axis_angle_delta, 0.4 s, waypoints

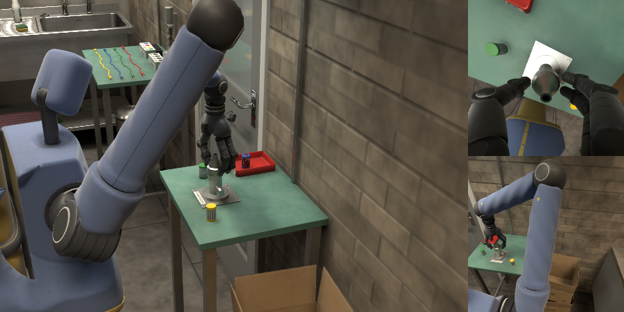R 543 67 996, 0 -1 -100, 26 -97 1, 57, tips 0 -40 176, 15 39 178, -15 39 178. Camera -115 -1372 1789, 40 81 -43, 90 -45 1

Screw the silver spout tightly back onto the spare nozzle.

position: -0.1 -0.1 -0.1; rotation: 0.00 0.01 1.00 45.8; gripper: 5.7; thumb: 0.0 0.0 0.0; index: 0.0 0.1 0.0; middle: 0.0 0.1 0.0
